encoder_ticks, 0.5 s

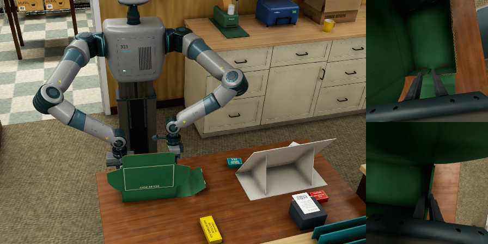R joints 85 25 -126 105 73 -55 90, 520 -127 47, 1 0 -100, -5 -100 0, 13. L joints 86 27 -123 111 55 -60 6, 553 119 80, 24 -1 -97, -97 6 -24, 31. Torso joints 826. Base. Camera 1879 -125 1339, -80 17 -58, 19 98 2
3015,2330,616,3238,2877,1421,3069,13,3023,2351,643,3316,2676,1370,2113,31,826,0,0,2048

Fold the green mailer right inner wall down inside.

3009,2329,617,3231,2877,1423,3065,6,3015,2349,640,3304,2675,1377,2109,32,825,0,0,2048
